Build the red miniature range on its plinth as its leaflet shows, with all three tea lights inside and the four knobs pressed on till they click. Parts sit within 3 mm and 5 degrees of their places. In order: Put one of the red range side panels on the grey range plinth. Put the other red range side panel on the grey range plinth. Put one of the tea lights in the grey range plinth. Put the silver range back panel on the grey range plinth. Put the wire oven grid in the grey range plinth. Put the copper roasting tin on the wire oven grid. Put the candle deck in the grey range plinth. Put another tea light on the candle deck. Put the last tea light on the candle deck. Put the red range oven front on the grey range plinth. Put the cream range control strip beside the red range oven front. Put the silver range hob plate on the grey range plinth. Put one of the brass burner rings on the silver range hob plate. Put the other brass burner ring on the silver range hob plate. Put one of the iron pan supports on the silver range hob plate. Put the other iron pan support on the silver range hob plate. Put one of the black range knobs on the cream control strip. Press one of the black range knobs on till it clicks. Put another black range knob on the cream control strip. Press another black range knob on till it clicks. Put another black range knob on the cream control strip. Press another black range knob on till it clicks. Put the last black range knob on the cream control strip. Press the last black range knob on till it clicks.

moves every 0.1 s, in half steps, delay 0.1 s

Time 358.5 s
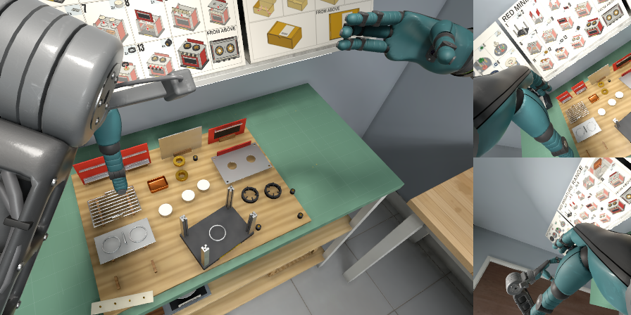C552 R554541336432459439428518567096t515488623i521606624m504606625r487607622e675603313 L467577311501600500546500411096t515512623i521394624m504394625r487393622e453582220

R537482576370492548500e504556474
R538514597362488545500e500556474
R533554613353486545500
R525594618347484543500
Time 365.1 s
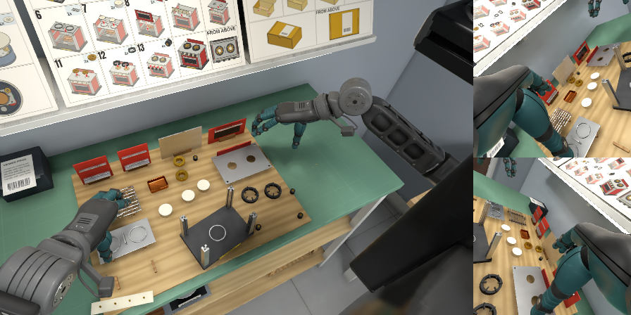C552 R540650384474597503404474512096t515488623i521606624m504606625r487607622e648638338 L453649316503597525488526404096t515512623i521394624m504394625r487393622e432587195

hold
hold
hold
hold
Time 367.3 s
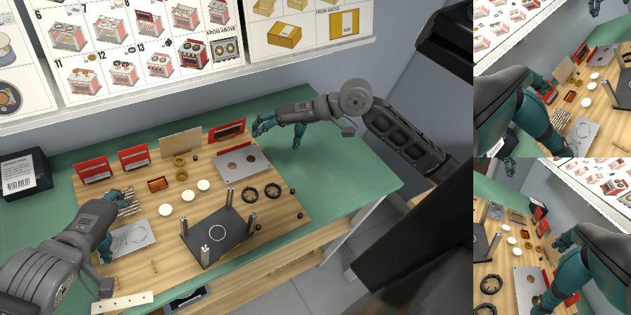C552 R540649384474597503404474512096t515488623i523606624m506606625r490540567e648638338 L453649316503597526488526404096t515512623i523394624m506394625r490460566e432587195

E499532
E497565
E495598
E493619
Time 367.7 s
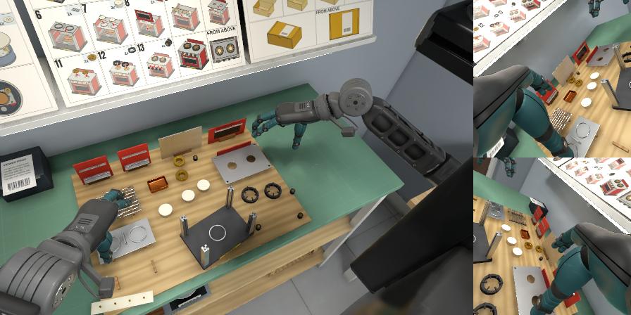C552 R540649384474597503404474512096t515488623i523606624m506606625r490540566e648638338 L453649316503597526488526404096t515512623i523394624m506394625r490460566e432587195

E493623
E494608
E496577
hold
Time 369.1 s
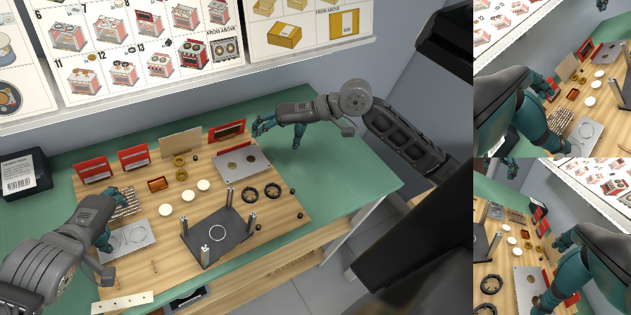C552 R540649384474597503404474512096t515488623i523606624m506606625r490540566e648638338 L449651323502597523495523403076t515499624i523410625m506406625r490460566e431595201

L453526582491474499500t500488500i500512500m500512500
L452528586491472499500t500488500i500512500m500512500
L451530588490472500500t500489500i500512500m500512500
L451530588490472500500t500490500i500512500m500512500
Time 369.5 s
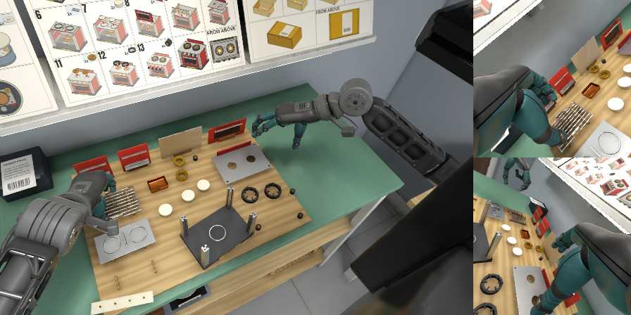C552 R540649384474597503404474512096t515488623i523606624m506606625r490540566e648638338 L439657340500599517514517402046t515485625i524425625m506422625r490460566e432612218

L451528588490472500500t500491500i500505500m500512500
L451528588490472500500t500490500i500506500m500505500
L451528588492472501500t500496500m500505500e521524604
L450528585492472501500t500496500
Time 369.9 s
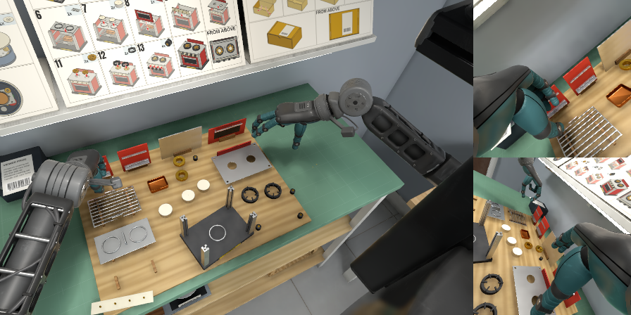C552 R540649384474597503404474512096t515488623i523606624m506606625r490540566e648638338 L429663358499600510533510406025t515474625i524434626m506433626r490460566e436621239

L448524581493476500500t500497499i500502499m500503499
L452522576494482501500t501490498i499504499m500505498r500500498
L460514558t500499500i500499500m501500500r501500500
L472506539500496503500r500500501
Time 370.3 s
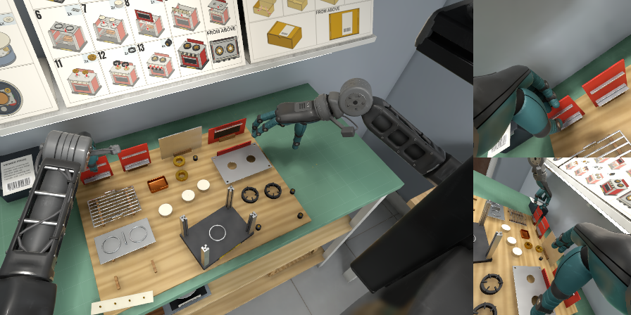C552 R540649384474597503404474512096t515488623i523606624m506606625r490540566e648638338 L419667373498600505545505411015t516468624i523437625m506437624r490460565e441621258

L483502517m500498501r500500501
L492500507
hold
hold
hold
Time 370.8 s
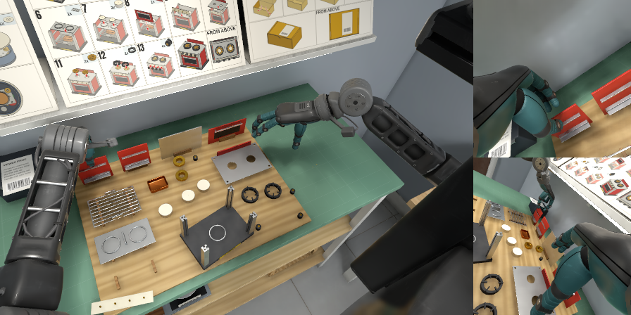C552 R540649384474597503404474512096t515488623i523606624m506606625r490540566e648638338 L417667375497600506545506411021t515471624i524435625m506435625r490460566e442620261

L496510502498500499500
L493520502500500497500
L493522502
L494518501
L497516500
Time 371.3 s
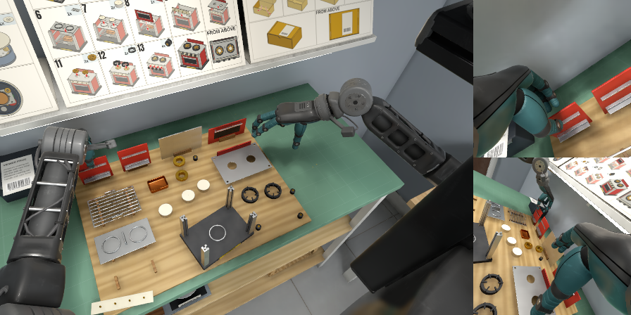C552 R540649384474597503404474512096t515488623i523606624m506606625r490540566e648638338 L416671376499600506545506411021t515471624i524435625m506435625r490460566e443621262

L499516502
hold
L500504500
hold
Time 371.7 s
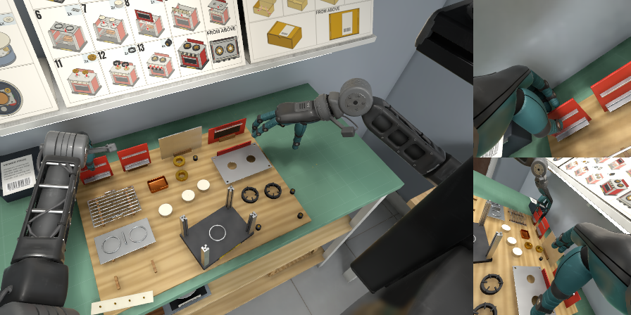C552 R540649384474597503404474512096t515488623i523606624m506606625r490540566e648638338 L416673376499600506546506411021t515471624i524435625m506435625r490460566e443621262

Lt500494500i500504500m500505500
hold
Lt500495500i500505500m500505500
Lt500495500i500505500m500505500
Lt500496500i500505500m500505500
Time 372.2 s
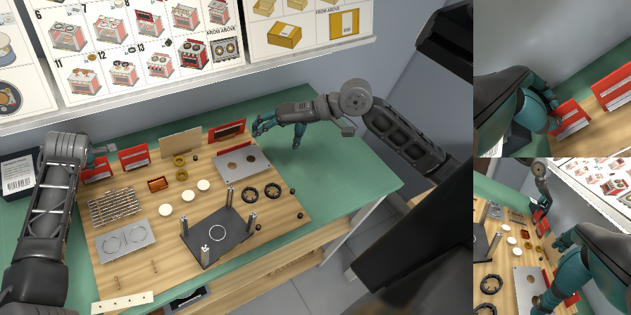C552 R540649384474597503404474512096t515488623i523606624m506606625r490540566e648638338 L416673376499600506546506411010t515465624i524440625m506441625r490460566e443622262

Lt500495500i500505500m500505500
Lt500495500i500505500m500505500
Lt500495500i500505500m500505500
Lt500497499i499501500m500502499
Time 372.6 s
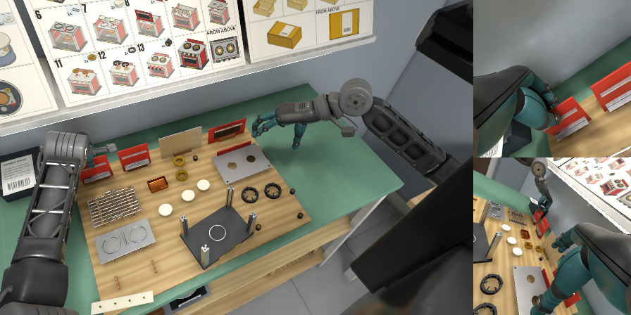C552 R540649384474597503404474512096t515488623i523606624m506606625r490540566e648638338 L416673376499600506546506411000t515461625i524446626m506446626r490460566e443621262

Lt500495498i499501499m500502498r500500498
Lr500500497
Lr500500497
Lr500500497
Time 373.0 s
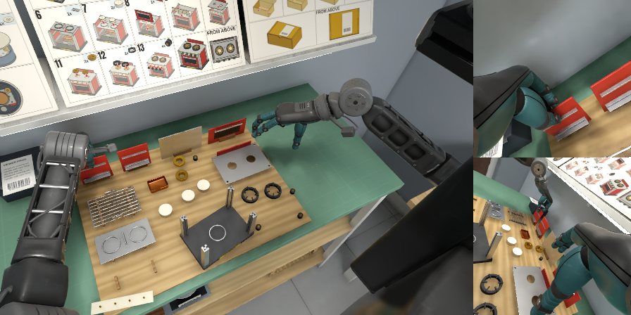C552 R540649384474597503404474512096t515488623i523606624m506606625r490540566e648638338 L416673376499600506546506411000t515461625i524446625m506446626r490460563e443621262

hold
hold
L500486500
L500472500
L499460502r500499499
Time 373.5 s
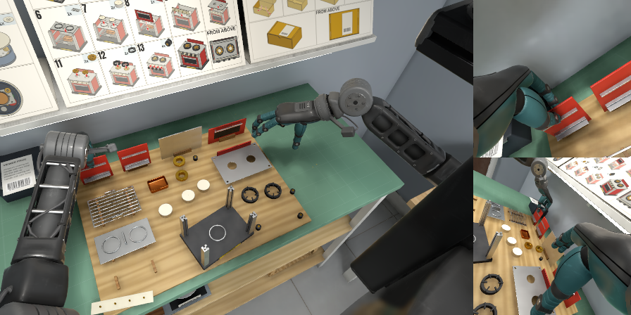C552 R540649384474597503404474512096t515488623i523606624m506606625r490540566e648638338 L416672376499600506546506411000t515461625i524446625m506446626r490460562e443621262

L500460500
L507466490
L518470479
L536474457e478500452
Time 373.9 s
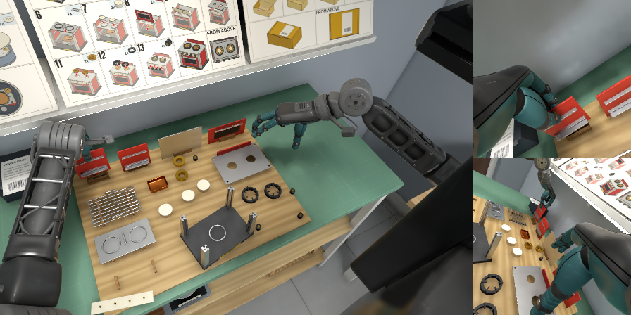C552 R540649384474597503404474512096t515488623i523606624m506606625r490540566e648638338 L417664374498600506546506411000t515461625i524445625m506446626r490459561e441620259

L554476440500504500500e475500432
L573476437498514499500
L588472448500524497500
L594472467501532498500
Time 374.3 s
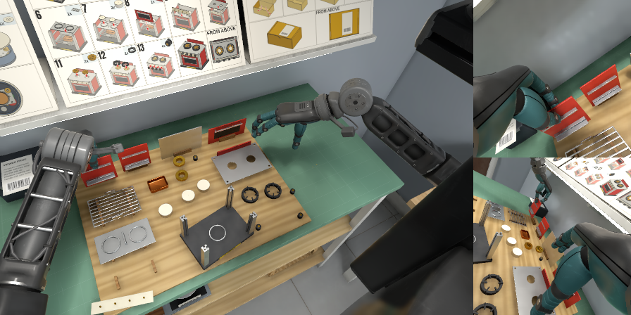C552 R540649384474597503404474512096t515488623i523606624m506606625r490540566e648638338 L429659363499600506540506409000t515461625i524445626m506446626r490459561e436620246

L593474478501538498500
L593474484500540497500
L592474486498540499500
L592474486500540500500
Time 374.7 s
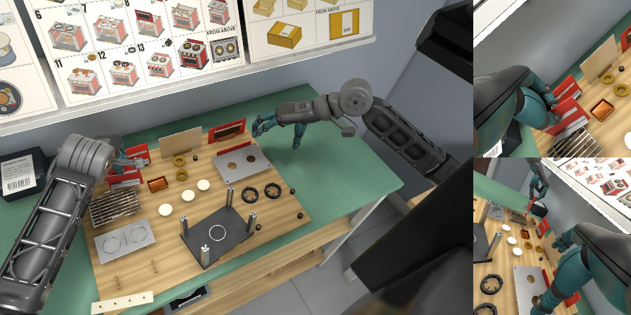C552 R540649384474597503404474512096t515488623i523606624m506606625r490540566e648638338 L448654358501600506515506401000t515461625i524445626m506446626r490459561e435619243

L591474487501540498500
L591474487501540498500
L591474487501540498500
L592474486501540498500
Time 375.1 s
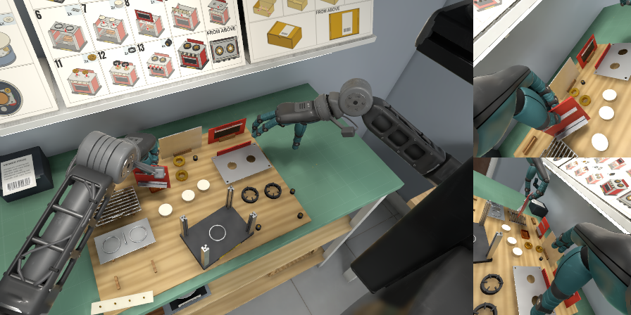C552 R540649384474597503404474512096t515488623i523606624m506606625r490540566e648638338 L467649355502600507487507401000t515461625i524445626m506446626r490459561e436619244

L591474484498540499500
L591474484498540499500
L592476486500540500500
L592476486501540498500
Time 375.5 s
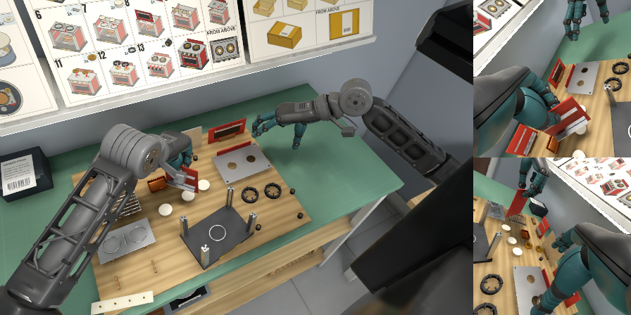C552 R540649384474597503404474512096t515488623i523606624m506606625r490540566e648638338 L486644352504600506459507409000t515461625i524445626m506446626r490459561e437619250

L592474486501540498500e511496540
L591474487501538498500
L589474486500538500500
L585478485500536500500
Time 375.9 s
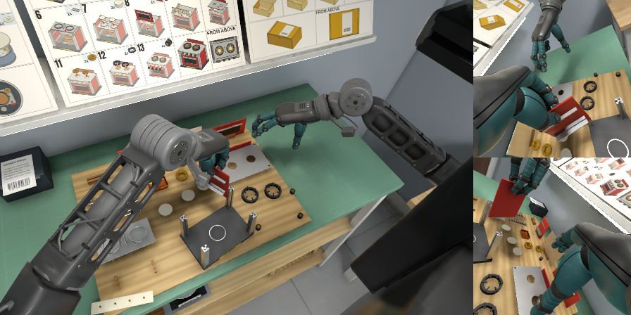C552 R540649384474597503404474512096t515488623i523606624m506606625r490540566e648638338 L505638349506600505436508424000t515461625i524445626m506446626r490459561e440619259

L575484488500532500500
L550502492498522499500
L528516496500512497500
L510516497
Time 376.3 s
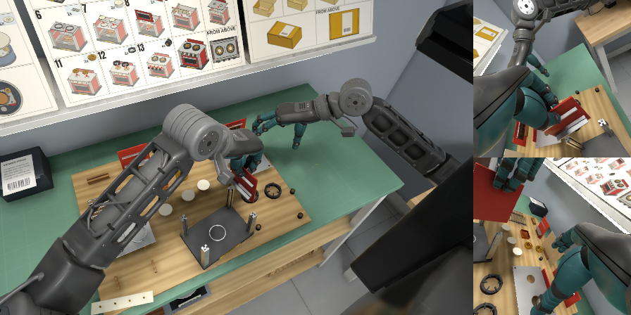C552 R540649384474597503404474512096t515488623i523606624m506606625r490540566e648638338 L518637347507600503422507438000t515461625i524445626m506446626r490459561e443620264

L503506500500502500500
hold
L500500500500500500500
hold
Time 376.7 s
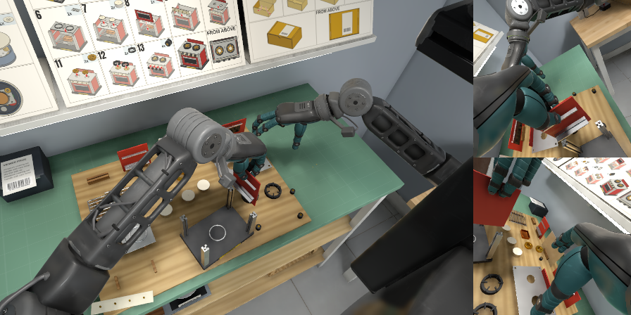C552 R540649384474597503404474512096t515488623i523606624m506606625r490540566e648638338 L519638347507600503421508439000t515461625i524445626m506446626r490459561e444620264

hold
hold
L500502497499504502500
L500506493498508503500
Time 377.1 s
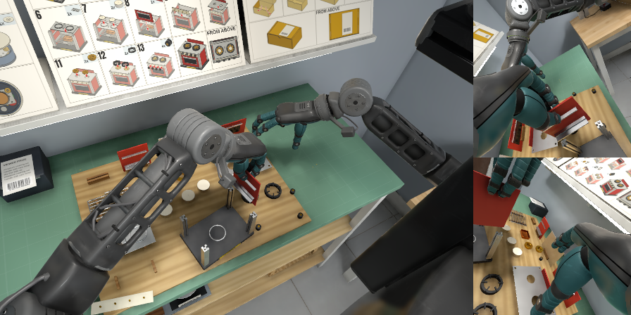C552 R540649384474597503404474512096t515488623i523606624m506606625r490540566e648638338 L519639346507600504421508439000t515461625i524445626m506446626r490459561e443620264

L501510496
L501514498
L500514500
L500514500
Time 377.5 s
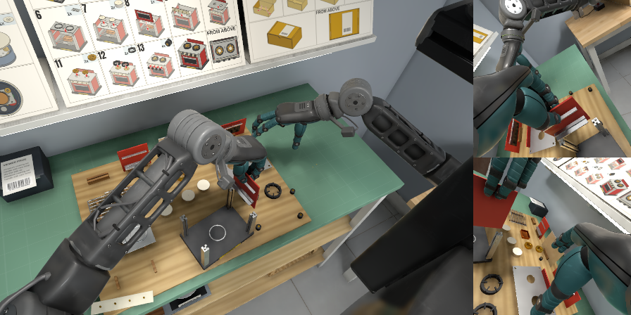C552 R540649384474597503404474512096t515488623i523606624m506606625r490540566e648638338 L519641345506600502419506442000t515461625i524445626m506446626r490459561e444621264

L500514500502500501500
L500514500
L500512500
L500512500
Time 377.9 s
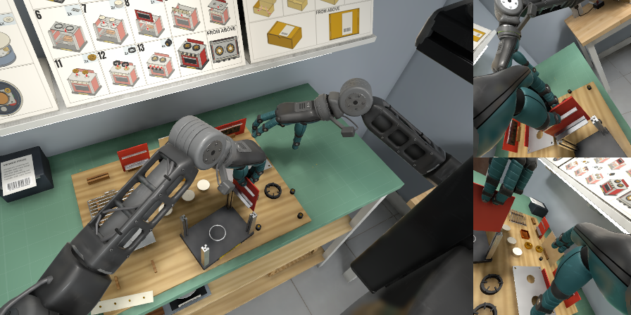C552 R540649384474597503404474512096t515488623i523606624m506606625r490540566e648638338 L519644345506600503419506442000t515461625i524445626m506446626r490459561e444622263

L501508498
L501504498
L502502501
L500502503
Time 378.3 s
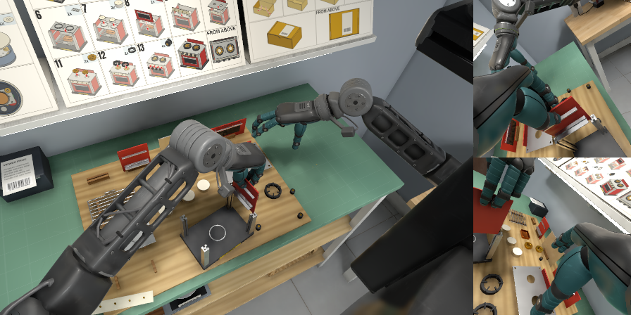C552 R540649384474597503404474512096t515488623i523606624m506606625r490540566e648638338 L519645345506600503419506442000t515461625i524445626m506446626r490459561e444622263

L498502503
hold
L497502498
hold
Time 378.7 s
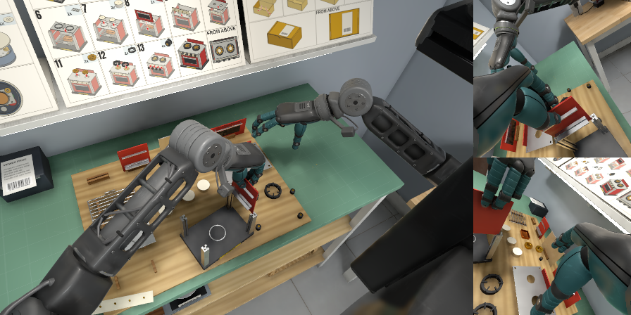C552 R540649384474597503404474512096t515488623i523606624m506606625r490540566e648638338 L519646346506600503419506442000t515461625i524445626m506446626r490459561e444622263

L500502497
L502504501
hold
hold
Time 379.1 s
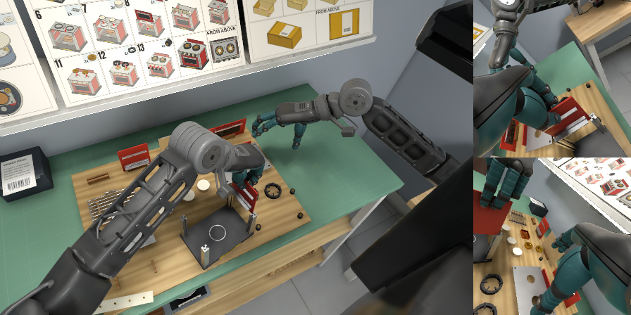C552 R540649384474597503404474512096t515488623i523606624m506606625r490540566e648638338 L519647345506600503419506442000t515461625i524445626m506446626r490459561e444623262

hold
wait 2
L501506498
L501516498
L501530498
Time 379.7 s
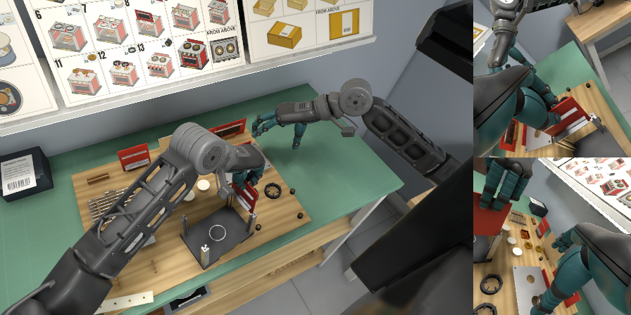C552 R540649384474597503404474512096t515488623i523606624m506606625r490540566e648638338 L519648345506600503419506442000t515461625i524445626m506446626r490459561e444623262

L500540500
L500548500
L501550498
L501550498
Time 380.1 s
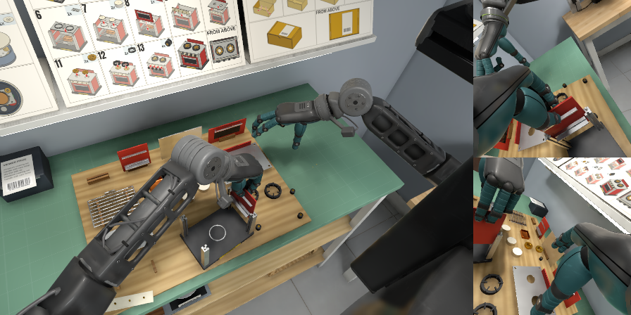C552 R540649384474597503404474512096t515488623i523606624m506606625r490540566e648638338 L519657345506600503419507442000t515461625i524445626m506446626r490459561e446626260

L501550498
L500548500
L501544498499502502500
L501532498
